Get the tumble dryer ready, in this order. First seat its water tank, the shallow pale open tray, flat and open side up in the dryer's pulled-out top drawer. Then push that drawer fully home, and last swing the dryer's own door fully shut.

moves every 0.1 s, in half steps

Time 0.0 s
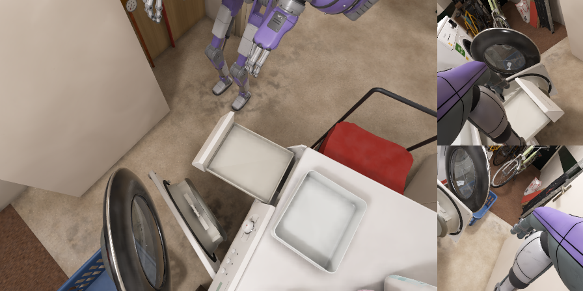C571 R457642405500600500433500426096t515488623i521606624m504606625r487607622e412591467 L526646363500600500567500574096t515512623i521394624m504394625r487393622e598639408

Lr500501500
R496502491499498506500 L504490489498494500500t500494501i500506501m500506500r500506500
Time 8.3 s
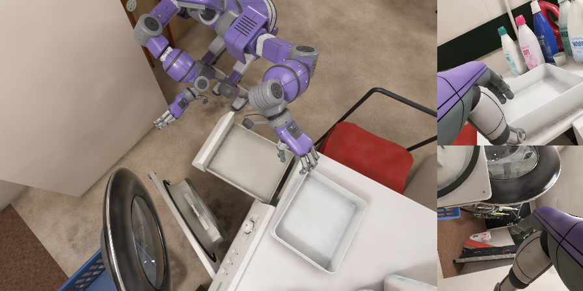C571 R432746361418555485487456411096t515488623i521606624m504606625r487607622e423691430 L549675289514591461428536559050t515486624i521421625m504420625r488420622e563674378

L503526420t500499500i500500501m500501500
L504526418500500498500t500492500i500503500m500501500
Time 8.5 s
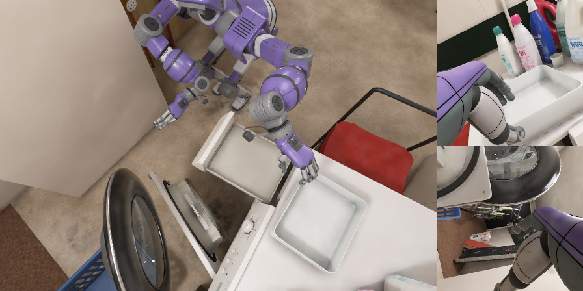C571 R432747361418555485487457411096t515488623i521606624m504606625r487607622e423692430 L549677281514592462428535559045t515483624i521424625m504423625r488423622e557673375

L504522424t500499500i500501500m500501500r500501500
L502518436t500495500i500505499m500502500
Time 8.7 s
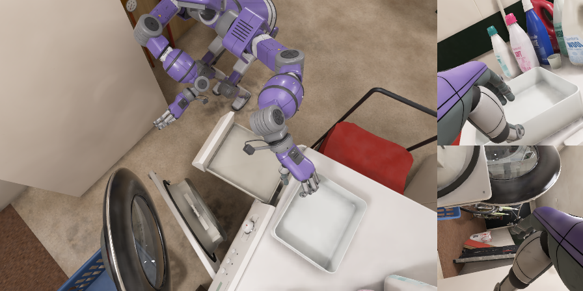C571 R432747361418555485487457411096t515488623i521606624m504606625r487607622e423692430 L550680273514592462428536559041t515480624i521425625m504423625r488424622e550673372

L501510461t500502500i500499500
L499504486i500499500
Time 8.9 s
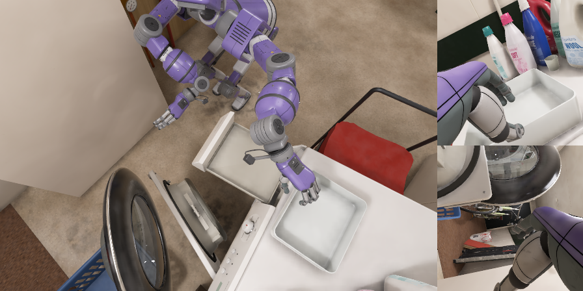C571 R432747361418555485487457411096t515488623i521606624m504606625r487607622e423692430 L550681268514591462428536559039t515479624i521426625m504424625r488424622e545673370

hold
hold
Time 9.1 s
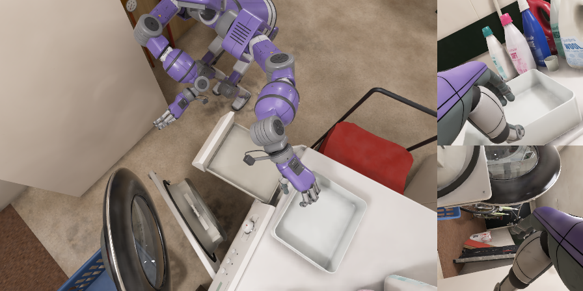C571 R432747361418555485487457411096t515488623i521606624m504606625r487607622e423692430 L550681268514591462428536559042t515481624i521425625m504424625r488424622e545673369

L502518498t500498500i500503500m500502500r500503500
L503534495t500496500i500505500m500504500r500505500
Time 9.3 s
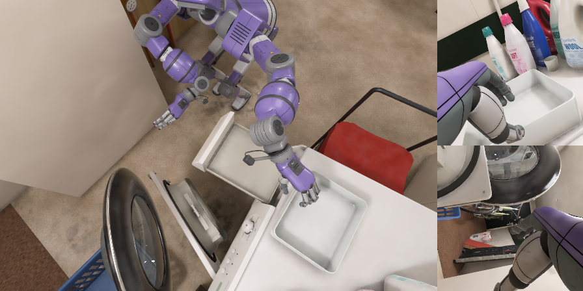C571 R432747361418555485487457411096t515488623i521606624m504606625r487607622e423692430 L550682268515591462428536559041t515481624i521425625m504425625r488425622e546674369

L505546495t500496500r500505500
L503548495t500496500i500505500m500504500r500505500
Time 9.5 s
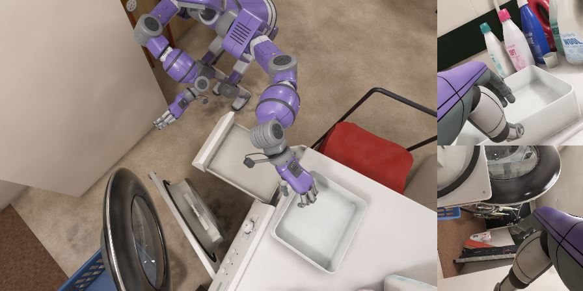C571 R432747361418555485487457411096t515488623i521606624m504606625r487607622e423692430 L550687267515591462428536559035t515478624i521429625m504428625r488429622e548676369

L504544497t500497500i500505500m500504500r500505500
L501540496t500497500i500505500m500504500r500505500
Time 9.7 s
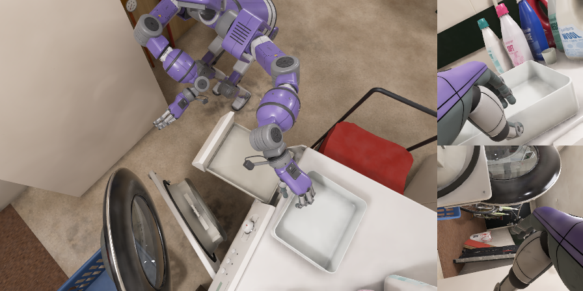C571 R432747361418555485487457411096t515488623i521606624m504606625r487607622e423692430 L550691267515591462428536559031t515476624i521432625m504430625r488432622e550678369

L502534498t500496500i500505500m500504500r500505500
L500528498i500505500m500504500r500505500
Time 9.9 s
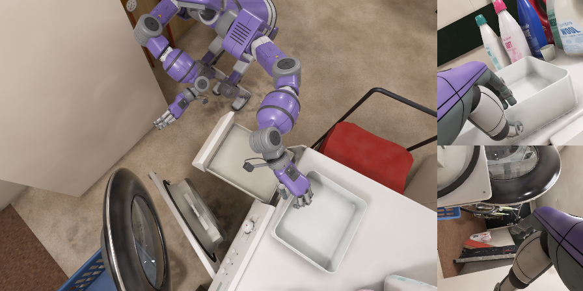C571 R432747361418555485487457411096t515488623i521606624m504606625r487607622e423692430 L550695267515591462428536559026t516475624i521435625m504433625r488435622e552679369

Lt499496500i500505500m500504500r500505500
L500506500t499496500i500505500m500504500r500505500
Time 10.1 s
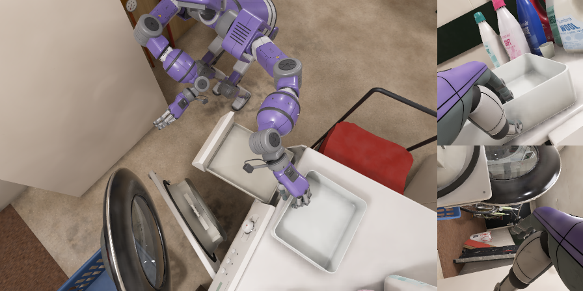C571 R432747361418555485487457411096t515488623i521606624m504606625r487607622e423692430 L551697266515591462428536559021t515473624i521438625m504435625r488438622e552680369

Lt500496500i500505500m500504500r500505500
Lt500496500i500505500m500504500r500505500
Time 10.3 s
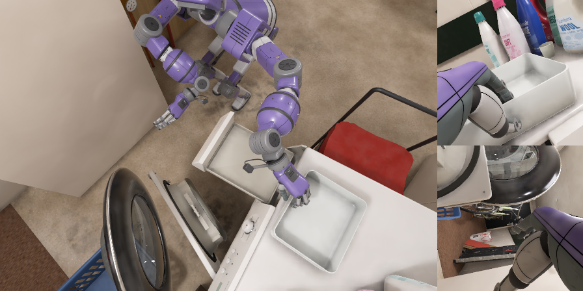C571 R432747361418555485487457411096t515488623i521606624m504606625r487607622e423692430 L551697267514591462428536559016t515470624i521441625m504438625r488441622e553680369

Lt500496500i500505500m500504500r500505500
Lt500496500i500505500m500504500r500505500
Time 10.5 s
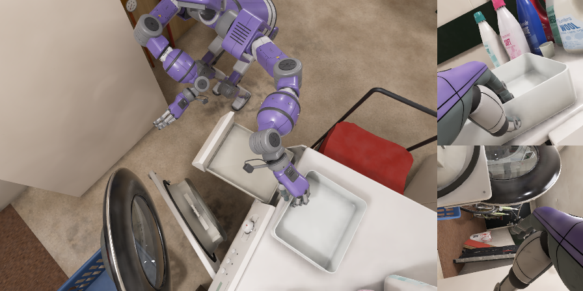C571 R432747361418555485487457411096t515488623i521606624m504606625r487607622e423692430 L551697267514591462428536559011t515468624i521444626m504440625r488444622e553680369

Lt500496500i500506500m500504500r500505500
Lt500495500m500504500
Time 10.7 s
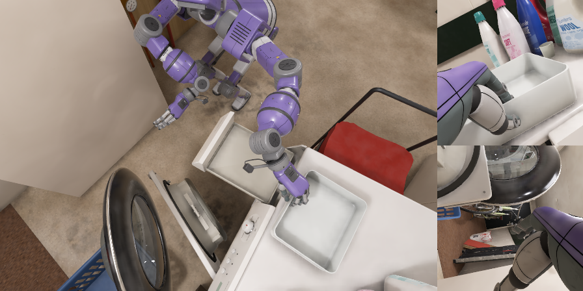C571 R432747361418555485487457411096t515488623i521606624m504606625r487607622e423692430 L551697267514591462428536559006t515466624i521447626m504443625r488447622e553680369

Lt499500500i500502499m500504500
Lm500504501
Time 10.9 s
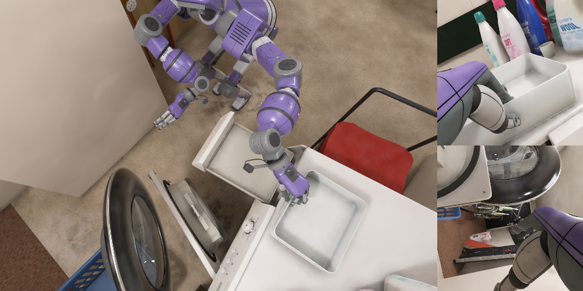C571 R432747361418555485487457411096t515488623i521606624m504606625r487607622e423692430 L551697267514591462428536559005t515466625i521447627m504445625r488449622e552680369

Lt500500499m500504500
Lt501488497i499507498m500500499r500504500
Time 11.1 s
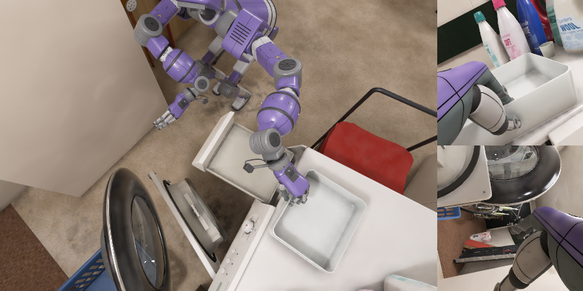C571 R432747361418555485487457411096t515488623i521606624m504606625r487607622e423692430 L551697267514591462428536559006t515468625i521448626m504448626r488449622e552680369

Lt503473491i499514495m500503497
Lt505462483i498520491m500506496
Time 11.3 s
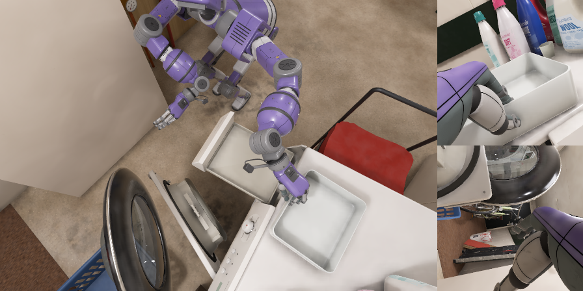C571 R432747361418555485487457411096t515488623i521606624m504606625r487607622e423692430 L551697267514591462428536559002t515466625i521449626m504448624r488452622e552680369

L500492498t505462481i497522489m500507496
L500482498i496523488m501506497r501506497
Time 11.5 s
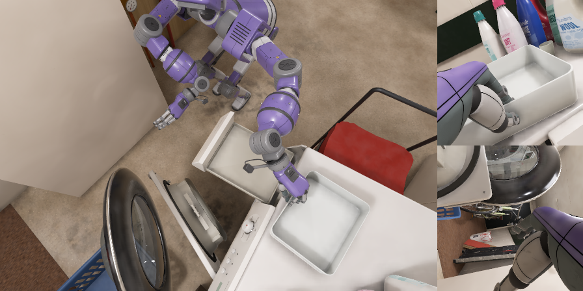C571 R432747361418555485487457411096t515488623i521606624m504606625r487607622e423692430 L551697267514592462428536559000t515463624i522450625m504450623r487451623e552680369

L498472500r502508496
L500468502i497522489
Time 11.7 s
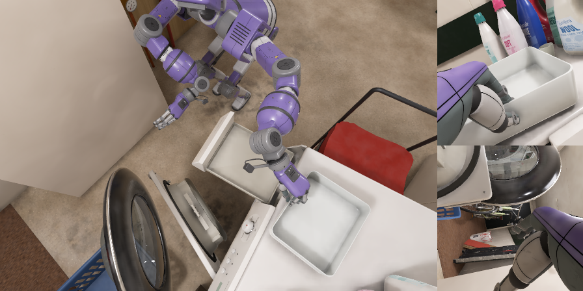C571 R432747361418555485487457411096t515488623i521606624m504606625r487607622e423692430 L550694266514591462428536559000t515463624i522450625m505450623r487453622e551679369

L500468500r501506497
L500472500
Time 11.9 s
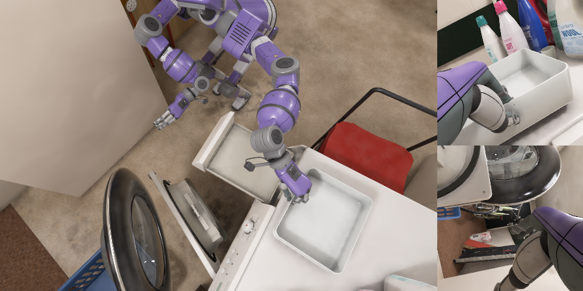C571 R432747361418555485487457411096t515488623i521606624m504606625r487607622e423692430 L551691267514591462428535559000t516463624i521449626m505451623r488454621e549677369

L498482500i497524488r501504498
hold
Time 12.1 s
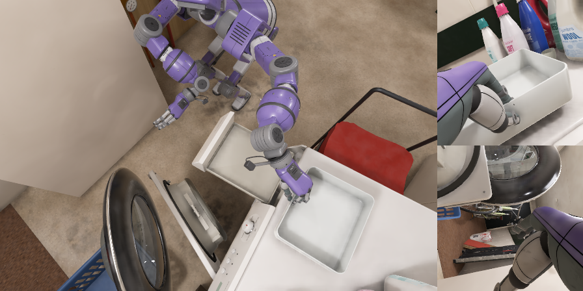C571 R432747361418555485487457411096t515488623i521606624m504606625r487607622e423692430 L551689267514591462428535559000t516463624i521450626m505451623r488454621e548677369

hold
hold
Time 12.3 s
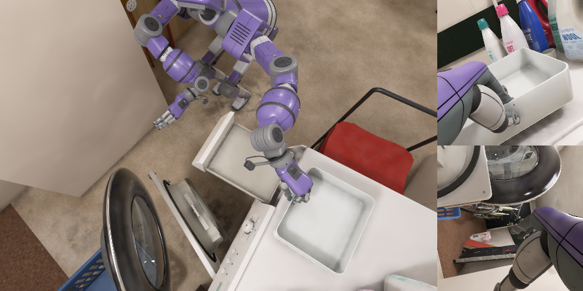C571 R432747361418555485487457411096t515488623i521606624m504606625r487607622e423692430 L550689267514591462428536559000t516463624i521450626m505451623r488454621e548677369

L494498513504504501500
L489500527507510507500
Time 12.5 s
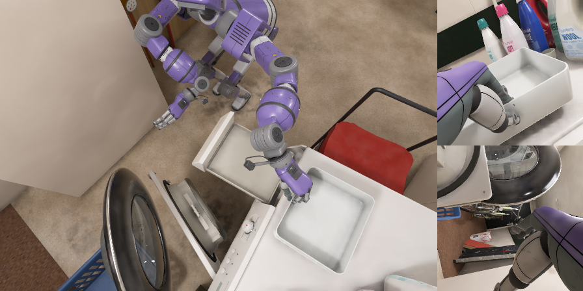C571 R432747361418555485487457411096t515488623i521606624m504606625r487607622e423692430 L550689267513592463428535560000t516463624i521450626m505451623r488454621e549676369

L480498547508516509500
L475500560507522507500
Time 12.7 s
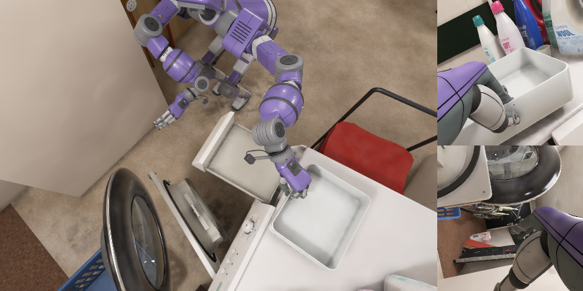C571 R432747361418555485487457411096t515488623i521606624m504606625r487607622e423692430 L548689272508593465430530565000t516463624i521450626m505451623r488454621e554677371

L467498574505530503500
L468496579502534500500
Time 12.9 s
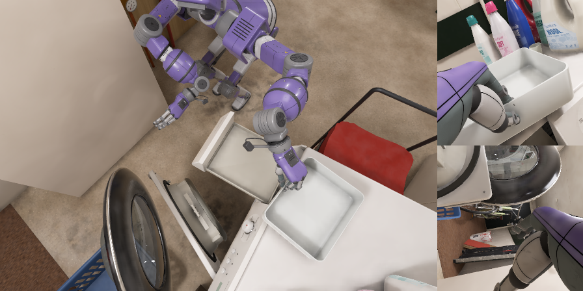C571 R432747361418555485487457411096t515488623i521606624m504606625r487607622e423692430 L545689279503594466436528572000t516463624i521450626m505451623r488454621e562679374

L478498574502538500500
L489498561502540500500
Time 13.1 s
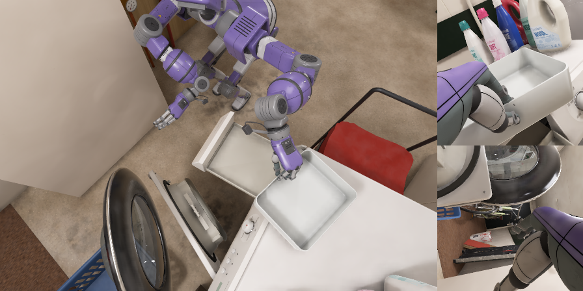C571 R432747361418555485487457411096t515488623i521606624m504606625r487607622e423692430 L542689287499594466446528580000t516463624i521450626m505451623r488454621e570685377

L495500550500540500500
L497500547500540500500
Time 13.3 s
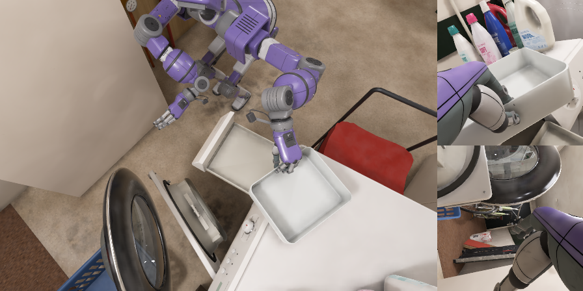C571 R432747361418555485487457411096t515488623i521606624m504606625r487607622e423692430 L541689292494594467458528587000t516463624i521450626m505451623r488454622e575691379

L497500547500540498500
L497500549500540498500
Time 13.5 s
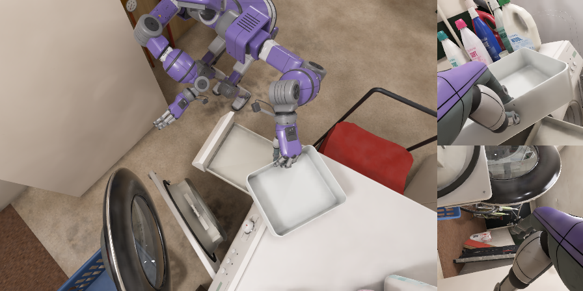C571 R432747361418555485487457411096t515488623i521606624m504606625r487607622e423692430 L541689297490594468471528592000t516463624i521450626m505451623r488454621e578698379

L497498549500540500500
L497500547502540500500t503465482i497523488
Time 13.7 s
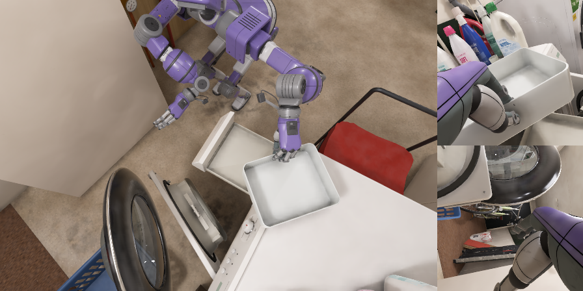C571 R432747361418555485487457411096t515488623i521606624m504606625r487607622e423692430 L540689302485594470484528595000t516463624i521450626m505451623r488454621e579704380

L497500547500540500500
L497500547500540500500
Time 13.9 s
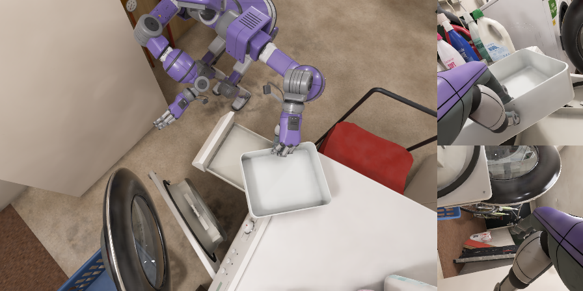C571 R432747361418555485487457411096t515488623i521606624m504606625r487607622e423692430 L540690307481594473498527596000t516463624i521450626m505451623r488454622e579709380

L497498547500540500500
L497498547500540500500
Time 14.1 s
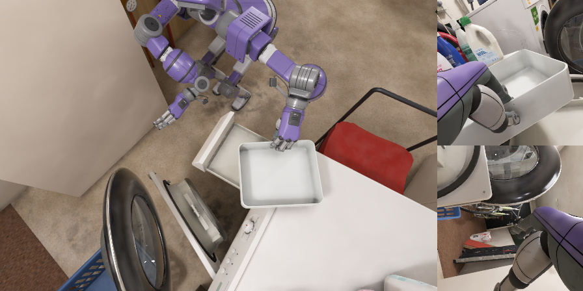C571 R432747361418555485487457411096t515488623i521606624m504606625r487607622e423692430 L539690312477594476511527596000t516463624i521450626m505451623r488454621e579712380

L495500548500540500500
L495500548500540500500
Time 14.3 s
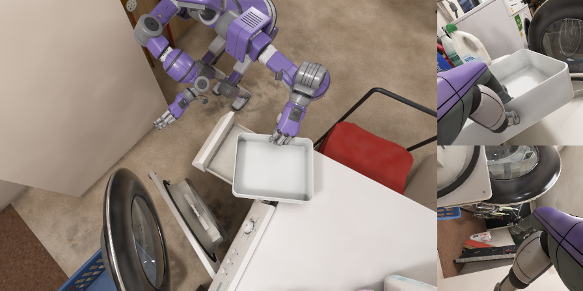C571 R432747361418555485487457411096t515488623i521606624m504606625r487607622e423692430 L539690317474594479525527593000t516463624i521450626m505451623r488454621e579715380

L494500544500538500500
L496504542500540500500
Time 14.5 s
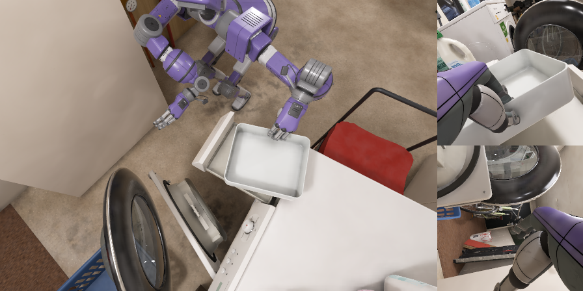C571 R432747361418555485487457411096t515488623i521606624m504606625r487607622e423692430 L538690322472594483537527589000t516463624i521450626m505451623r488454621e579717380

L495514538500540500500
L494526530500536500500
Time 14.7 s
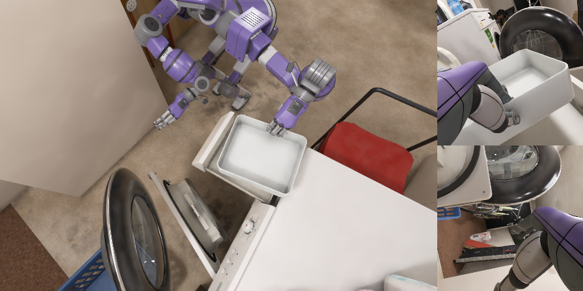C571 R432747361418555485487457411096t515488623i521606624m504606625r487607622e423692430 L538691326470595488550527582000t516463624i521450626m505451623r488454622e579719380

L494554520500524500500e493554505
L496578511e490576512
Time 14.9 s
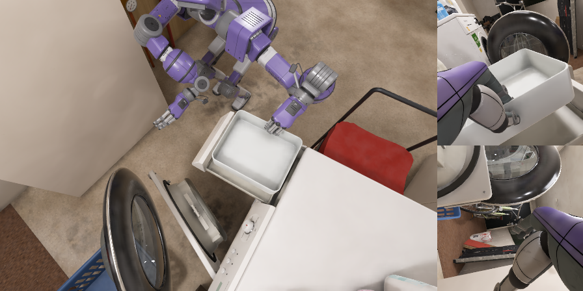C571 R432747361418555485487457411096t515488623i521606624m504606625r487607622e423692430 L537696328469595491558527577000t516463624i521450626m505451623r488454622e578723380

L499586504e494580522
L500574500e499564525
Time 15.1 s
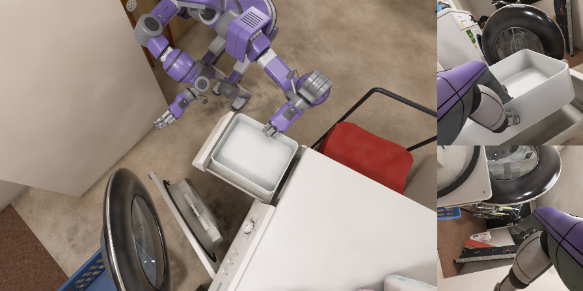C571 R432747361418555485487457411096t515488623i521606624m504606625r487607622e423691430 L537705329469595491558527577000t516463624i521450626m505451623r488454622e577732382

L500562500e503550528
L500546500e507534525
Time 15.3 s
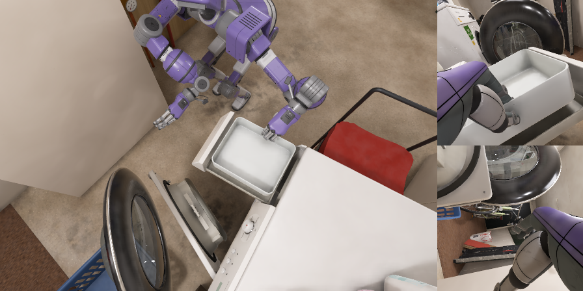C571 R432747361418555485487457411096t515488623i521606624m504606625r487607622e423692430 L537712329469595491558526577000t516463624i521450626m505451623r488454622e577737385

L500524502e505518517
L500508500e503508507
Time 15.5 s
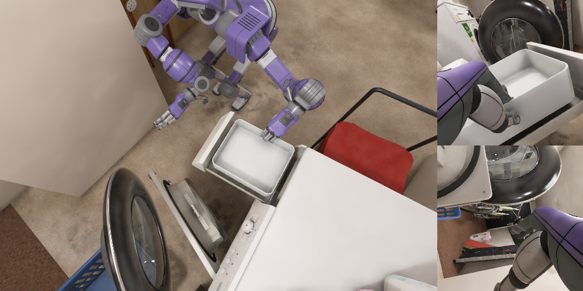C571 R432747361418555485487457411096t515488623i521606624m504606625r487607622e423692430 L537715329469595491558526577000t516463624i521450626m505451623r488454622e578739387

hold
Li497522489m500506497r501505497
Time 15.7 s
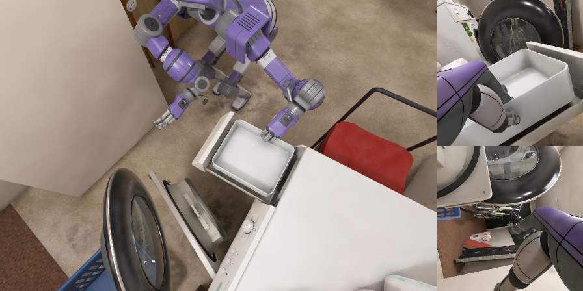C571 R432747361418555485487457411096t515488623i521606624m504606625r487607622e423692430 L537715329469595491558526577000t516463624i521450626m505451623r488454622e578739387

L500496500498500502500
hold
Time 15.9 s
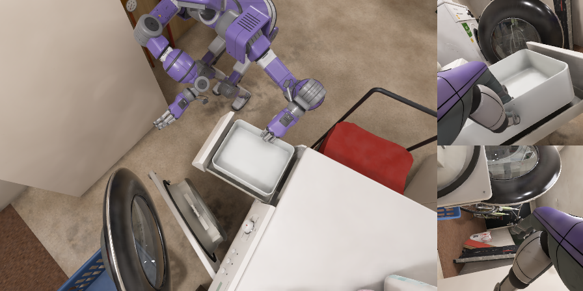C571 R432747361418555485487457411096t515488623i521606624m504606625r487607622e423692430 L537715329469595491558526577000t516463624i522450626m505451623r488454621e578739387

L500504500498500502500
L498516500496500503500
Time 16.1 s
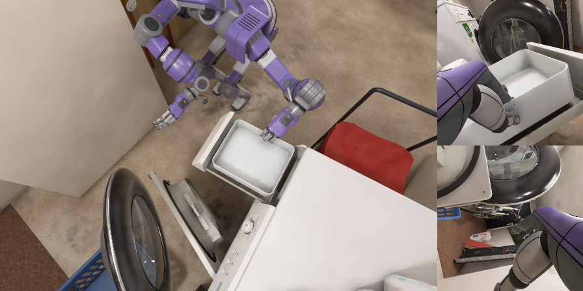C571 R432747361418555485487457411096t515488623i521606624m504606625r487607622e423692430 L537715329468594491558527577000t516463624i522450626m505451623r488454621e578740387

L496524501
L498526500
